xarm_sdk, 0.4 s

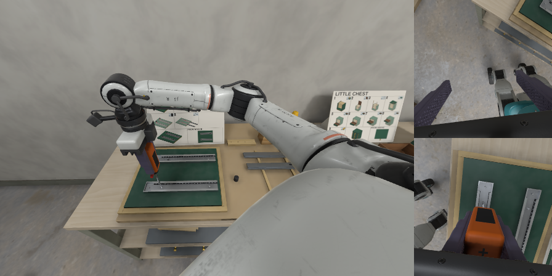R 485 -91 978, 0 0 -100, 79 -61 0, 42. L 330 240 1146, 0 0 -100, 0 -100 0, 128. Base. Head -39 41. Camera 136 -53 1359, 59 -47 -66, -63 -78 0
right.set_servo_cartesian([484.8, -90.8, 978.3, -179.9, 0.3, 52.2])
right.set_gripper_position(278)
left.set_servo_cartesian([329.8, 239.7, 1146.1, 180.0, 0.0, 0.1])
left.set_gripper_position(850)
base.move(0.0, 0.0, 0.0)
head.move(-38.8, 41.2)

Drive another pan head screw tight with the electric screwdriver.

right.set_servo_cartesian([484.4, -89.7, 966.0, -179.9, -0.2, 52.2])
right.set_gripper_position(212)
left.set_servo_cartesian([329.9, 239.6, 1145.9, 180.0, 0.0, 0.1])
base.move(-0.3, 0.0, 0.0)
